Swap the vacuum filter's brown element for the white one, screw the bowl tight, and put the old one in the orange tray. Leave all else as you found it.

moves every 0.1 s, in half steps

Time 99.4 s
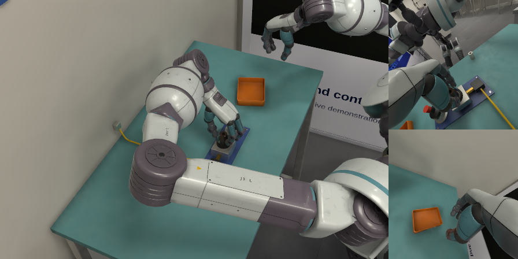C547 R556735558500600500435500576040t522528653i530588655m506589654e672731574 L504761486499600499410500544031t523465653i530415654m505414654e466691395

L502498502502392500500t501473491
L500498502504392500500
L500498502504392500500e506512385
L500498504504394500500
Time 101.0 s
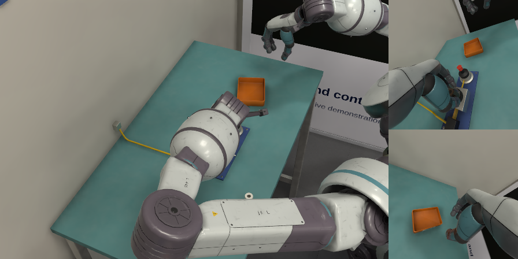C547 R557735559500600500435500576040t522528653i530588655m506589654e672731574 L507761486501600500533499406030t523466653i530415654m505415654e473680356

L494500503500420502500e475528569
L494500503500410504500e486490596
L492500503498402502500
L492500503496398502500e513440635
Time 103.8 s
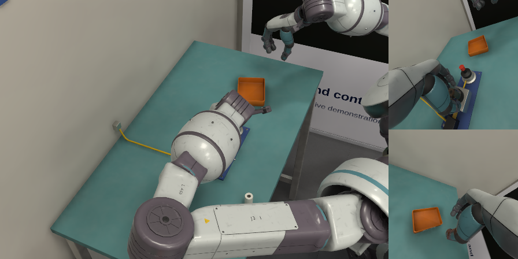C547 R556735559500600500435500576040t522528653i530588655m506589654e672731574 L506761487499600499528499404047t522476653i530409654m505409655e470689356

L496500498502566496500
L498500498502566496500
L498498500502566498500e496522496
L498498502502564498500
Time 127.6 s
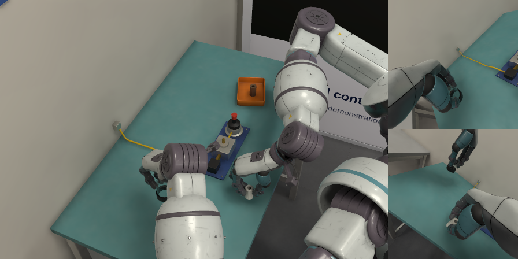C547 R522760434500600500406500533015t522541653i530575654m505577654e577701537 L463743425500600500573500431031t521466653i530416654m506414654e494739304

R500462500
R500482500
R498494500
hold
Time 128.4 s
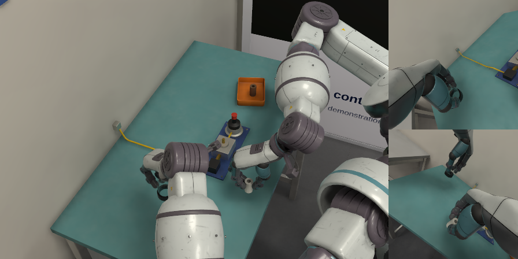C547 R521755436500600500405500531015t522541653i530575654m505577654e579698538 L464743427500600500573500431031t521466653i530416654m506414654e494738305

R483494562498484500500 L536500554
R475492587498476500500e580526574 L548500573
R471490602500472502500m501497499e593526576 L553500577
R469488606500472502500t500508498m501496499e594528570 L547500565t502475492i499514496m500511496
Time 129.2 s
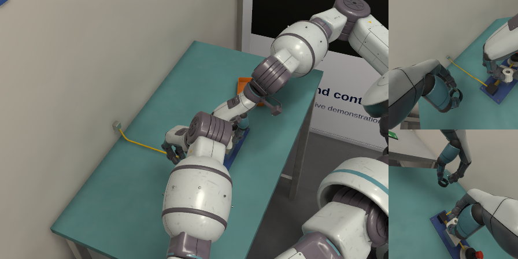C547 R509750476500600500400500492014t522541653i530575654m506576654e611708563 L477743446500600500573500431031t521466653i530416654m506414654e484715316

R476500579500478500500
R482508556500484500500
R489512527500492500500 Lt502474492i499514496m500511496
R497512508 Lt501481495i500509498m500509497
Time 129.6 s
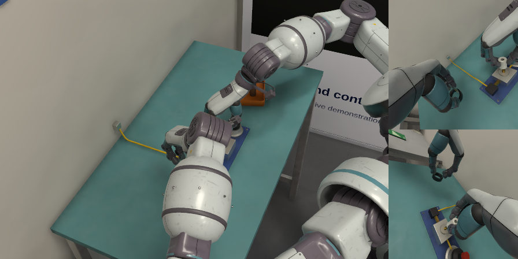C547 R506752486500600500402500482014t522541653i530575654m506576654e618714566 L477743446500600500573500431031t521466653i530416654m506414654e484716316

R500508500t500507498m500497499
Rt500506499i500496499 Li500510497
R500502500 Li499510497
hold
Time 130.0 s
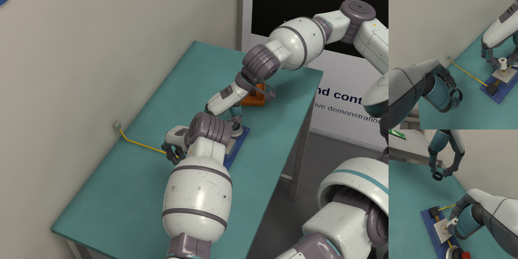C547 R506753486500600500402500482015t522540653i530575654m505576654e618715566 L477743446500600500573500431031t521466653i530416654m505414654e484716316

hold
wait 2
R502500500
R504502498
R504504496500498502500e504496502
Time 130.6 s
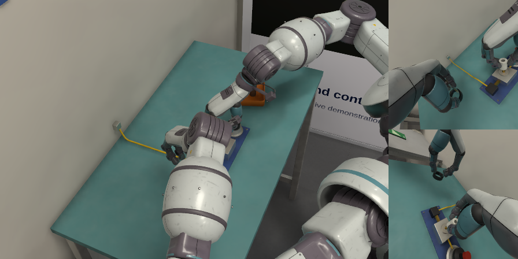C547 R507753486500600500402500482015t522540653i530575654m505576654e618715566 L477743446500600500573500431031t521466653i530416654m505414654e484716316

R502508496
R502510498
R502512500
R500514500
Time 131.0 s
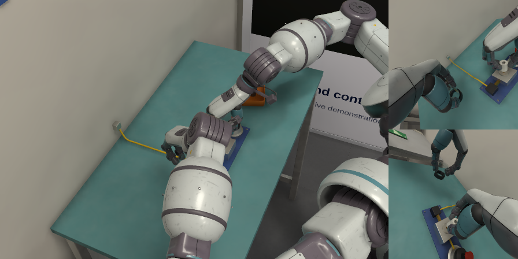C547 R507755486499600500402499481015t522540653i530575654m505576654e619715566 L477743446500600500573500431031t521466653i530416654m505414654e484716316

R500516500
R500518500
R500516500
R500516500
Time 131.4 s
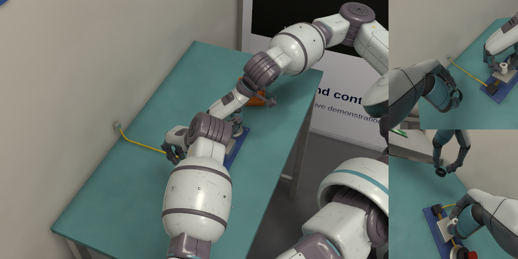C547 R507759486499600500402499481015t522540653i530575654m505576654e619717566 L477743446500600500573500431031t521466653i530416654m505414654e484716316

R500510500
R500506500
Rt500508497
Rt501509497i500495498
Rt501510497i500494498m501496499 L500500500
hold
Rt500507498i499496499m500497499
Rt500502500i500499500m500499500
Rt500499500i500501500m499500500
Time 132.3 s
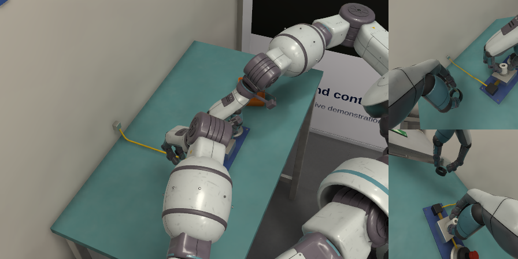C547 R507760486499600500402499481015t521540653i530575654m506577654e619718567 L477743446500600500573500431031t521466653i530416654m505414654e484716316

Rm500501500
Rt500499500i500501500m500501500
Ri500501500m500502500
Rt500497500i500503500m500503500
Rt500492500i500508500m500507500
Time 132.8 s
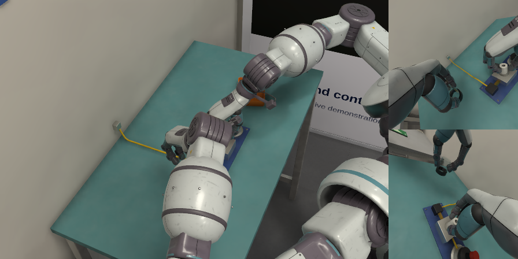C547 R507760486499600500402499481020t521538653i530577654m505579654e619718567 L477743446500600500573500431031t521466653i530416654m505414654e484716316

Rt500492500i500509500m500507500
Rt500494500
hold
hold
hold
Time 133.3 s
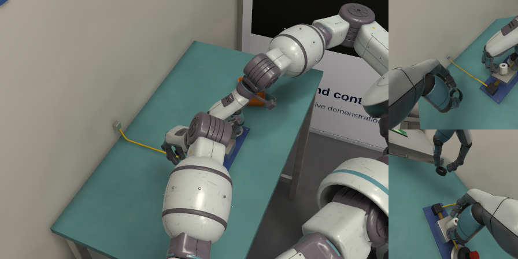C547 R507760486499600500402499481036t521530653i530586654m505586654e619718567 L477743446500600500573500431031t521466653i530416654m505414654e484716316

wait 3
R500498500
hold
R500498500
R500498500
R500492500
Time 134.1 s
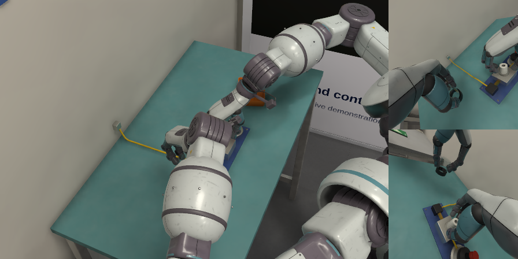C547 R507760486499600500402499481036t521530653i530586654m505586654e619718567 L477743446500600500573500431031t521466653i530416654m505414654e484716316

R500480500 L505500508500496500500
R500466500 L510500515500488500500
R504454504e502468498 L519500526500478500500
R509448511 L526500537500470500500
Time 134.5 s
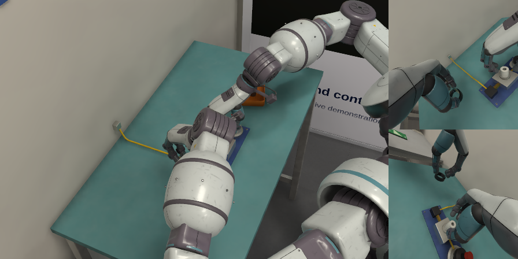C547 R507753486499600500402500481036t521530653i530586654m505586654e619714566 L479743449500600500579500438031t521466653i530416654m505414654e482710320

R525456529 L531502543500466500500t500477493i500512497m501510497
R543468548498500498500 L531502547500462500500t501474492i500514496m501511496
R559480566e581498523 L531500547498462500500t502471491i499516496m501512496
R569486577e599500525 L531500547498462500500t502472491
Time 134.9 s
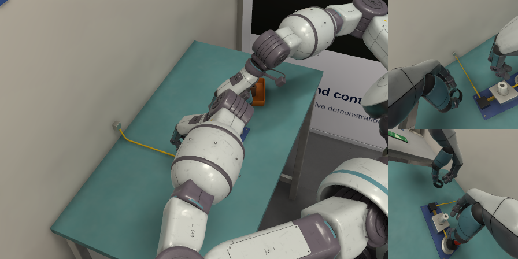C547 R515746495500600500402500481036t521530653i530586654m505586654e631712570 L486743459500600500592500461031t520466653i530416654m506414654e477689337

R573488581e607504523 L531500547498462500500
R573490579 L531500547500462502500
R573490581 L531500547500462502500
R573490581 L531500545498462500500e504438614
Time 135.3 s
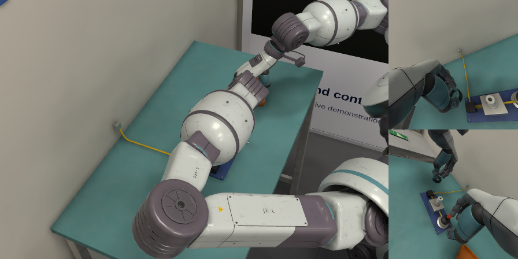C547 R531743512499600499402499481036t521530653i530586654m505586654e654714574 L492743469500600501599500489031t520466653i529416654m506414654e476671360

R573490581 L531500545498462500500
R573492579e602506497 L529502547500462500500
R571490577e594502492 L531502547500462500500
R564490572502502498500e584506491 L531502545498462500500
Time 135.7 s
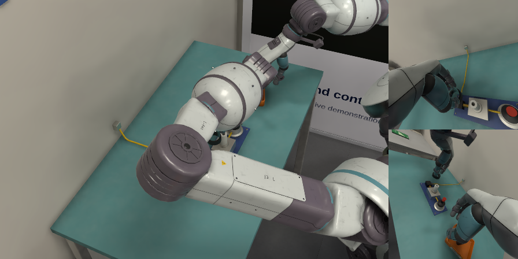C547 R547741529499600499402499481036t521530653i530586654m505586654e676716573 L499744479500600501598500518031t520466653i529416654m506414654e478660383

R548494553e559504492 L529502543498464500500
R530496533 L527506541500466500500
R512496515 L520516532500474500500
L512528521500484498500
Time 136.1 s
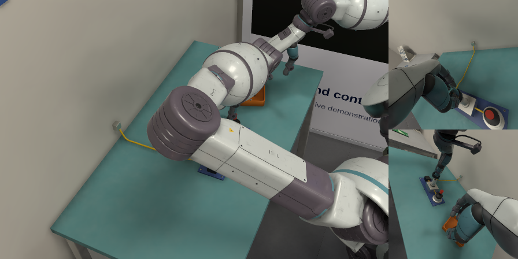C547 R554740537500600500402500482036t521530653i530586654m505586654e685717572 L505745486499600501592500540031t520466653i529416654m506414654e483656401

R498500500 L505538510500492498500
L502544502e490520521
L500538498
L500528498
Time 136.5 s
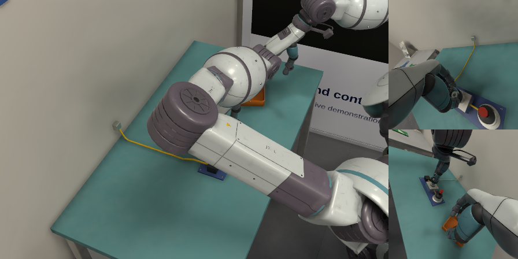C547 R554740537500600500402500482036t521530653i530586654m505586654e685717572 L506753488500600500590500544031t520466653i529416654m506414654e482659407

L500516500
L500508500
L500504500
L500504500
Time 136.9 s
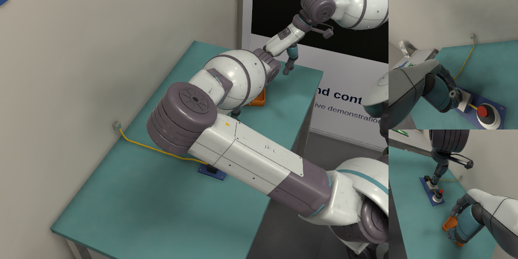C547 R554740537500600500402500482036t521530653i530586654m505586654e685717572 L506756488500600500590500544031t520466653i529416654m506414654e481660408

hold
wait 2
L500500500
L500504500
L500508500
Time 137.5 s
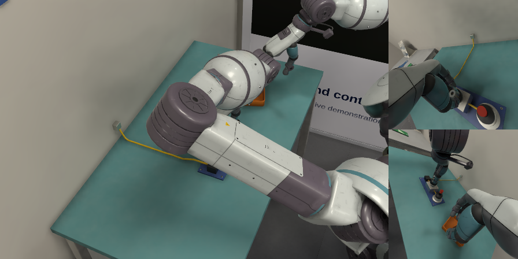C547 R554740537500600500402500482036t521530653i530586654m505586654e685717572 L506757488500600500590500544031t520466653i529416654m506414654e481660408

L498512498
L498514498
L500514500
L500512500t503472491
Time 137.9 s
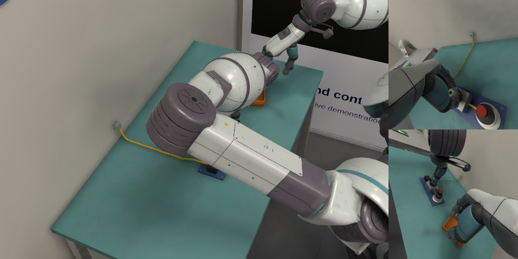C547 R554740537500600500402500482036t521530653i530586654m505586654e685717572 L505760488500600500590500544031t520466653i529416654m506414654e481661409

L500508500
L500504500
hold
hold
L500504500500518500500e493508487
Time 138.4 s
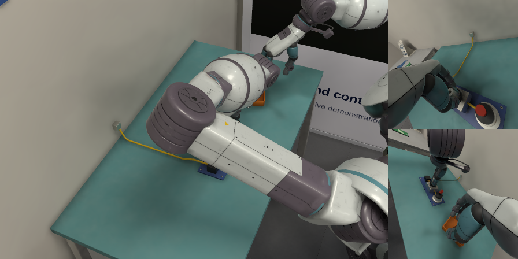C547 R554740537500600500402500482036t521530653i530586654m505586654e685717572 L505760488500600500590500544031t520466653i529416654m506414654e481661409

L502504500500540500500
L502504498500558500500
L504504498500568500500e481514438
L504504498500572500500
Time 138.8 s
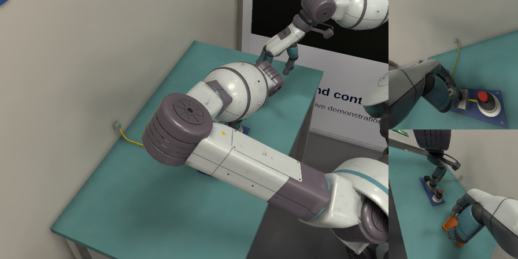C547 R554740537500600500402500482036t521530653i530586654m505586654e685717572 L506760488499600500600501508031t521466653i529416654m506414654e478663400

L502504496502572498500
L502504496502572498500
L502504496502572500500e475546402
L502504496502572500500
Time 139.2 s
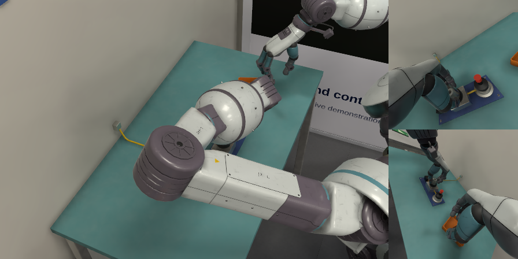C547 R554740537500600500402500482036t521530653i530586654m505586654e685717572 L507761488499600500590500456031t521466653i529416654m506414654e474669382

L502504496502572498500
L502504496500572498500
L501504494502572498500
L499504494502574498500e495558416
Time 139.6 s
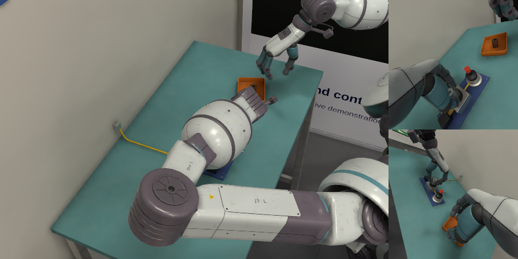C547 R554740537500600500402500482036t521530653i530586654m505586654e685717572 L507761487499600499556500417031t521466653i529416654m506414654e472678364

L499504494502572498500
L497502494502570498500
L498502496502568498500e500536464
L498502496500564498500
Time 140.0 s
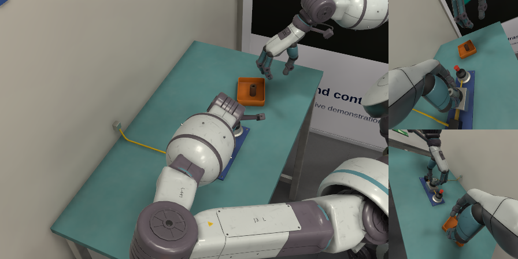C547 R554740537500600500402500482036t521530653i530586654m505586654e685717572 L507761486499600500507500400031t521466653i529416654m506414654e471687353

L496502496500562498500
L496502496500564498500e490530501
L496502496500564500500
L494502499500566500500
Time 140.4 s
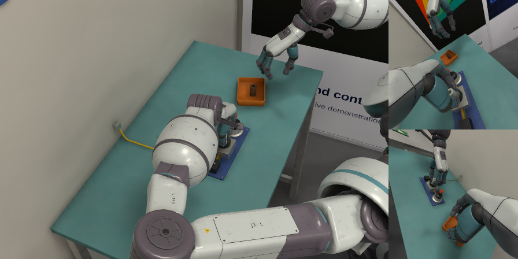C547 R554740537500600500402500482036t521530653i530586654m505586654e685717572 L506761485499600500462500408031t522466653i529416654m506414654e470692353

L494502499500568498500
L494502499500572498500
L492502499500572500500
L492502501498572500500
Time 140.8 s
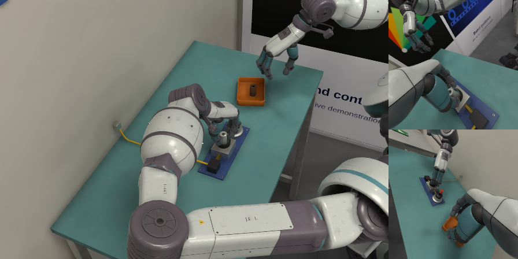C547 R554740537500600500402500482036t521530653i530586654m505586654e685717572 L506761485500600501421500439031t522465653i529415654m506413654e467695361

L492502501498572500500
L492502503498572500500e488506576
L492502503498572500500
L492502503498572500500
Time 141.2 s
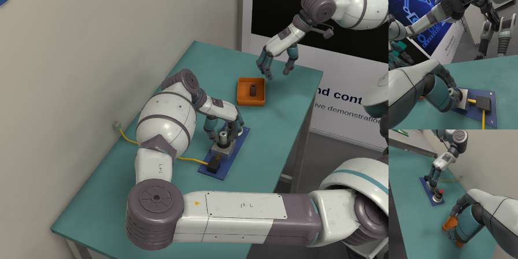C547 R554740537500600500402500482036t521530653i530586654m505586654e685717572 L505761485500600501402501480030t522465653i529415655m506413654e464696376

L492502503498572502500
L494502505498572502500t500474491
L494502505498572502500
L492502505498572502500
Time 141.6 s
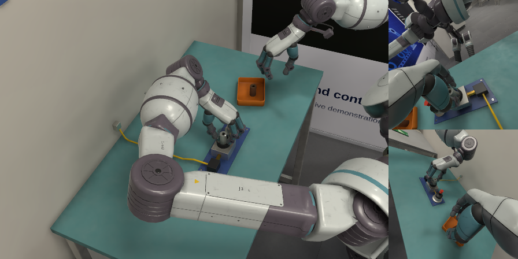C547 R554740537500600500402500482036t521530653i530586654m505586654e685717572 L504761485501600501408501539031t521465653i529415655m506413655e465695392

L495502507500572502500e508496570
L495502507500572502500
L497502506500572504500
L497502506498572504500e510496553
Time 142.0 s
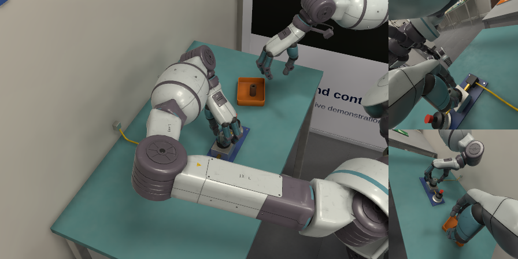C547 R554740537500600500402500482036t521530653i530586654m505586654e685717572 L504761486501600501440500580031t520465652i529415655m505412655e466694405

L497502506498574502500
L499502506500570502500t502484496i500511497m501509497
L499502506500564502500t501497500i500502500m500502500e515466527
L498502504500550502500t500501500i500499500m500499500
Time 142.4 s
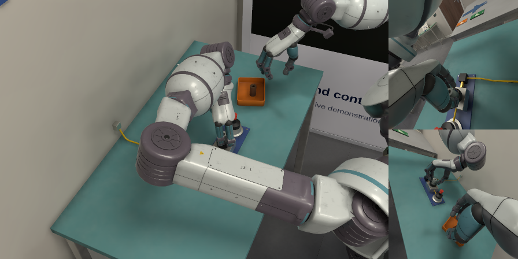C547 R554740537500600500402500482036t521530653i530586654m505586654e685717572 L504761487501600500486500599032t519466653i529415654m505412655e469691413

L498500502500528502500
Li500499500m500499500
Lt500500499i500499500
Lt500504500i500496500m500496500
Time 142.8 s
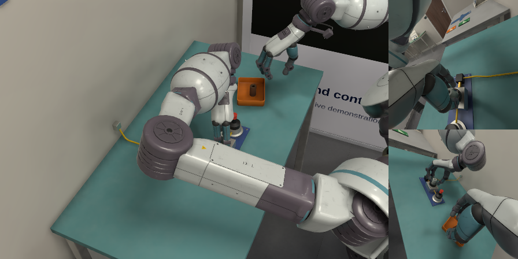C547 R554740537500600500402500482036t521530653i530586654m505586654e685717572 L503761487501600500498500600035t519467653i529413655m505410655e469689414

Lt501509500i500495500m500494499
Lt502508501i500497500m501496500
Lt502504501m501500500
L500502500500492500500m500503500
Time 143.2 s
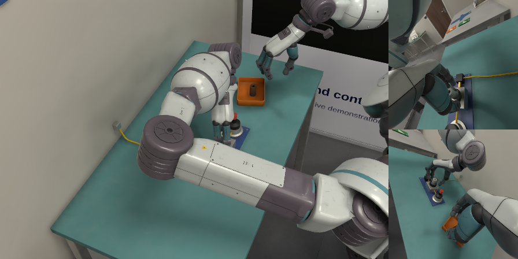C547 R554740537500600500402500482036t521530653i530586654m505586654e685717572 L503761487500600500498500600048t521475653i529409655m506405655e469689414

L502502500500476500500m500503500
L502500498500452500500m500502500
L502498496500422500500
L502500496500400500500m500501500
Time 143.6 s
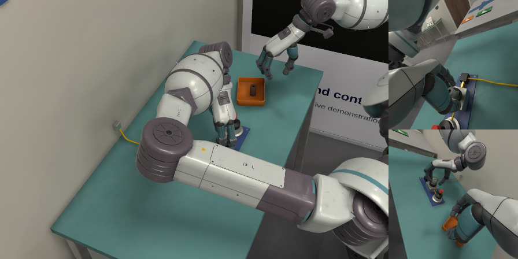C547 R554740537500600500402500482036t521530653i530586654m505586654e685717572 L504761487499600500464500593046t521475654i529409655m506408655e469689411

L502500496500394498500
L502498496502392498500
L502498496502392498500e485514403
L504498496502392498500
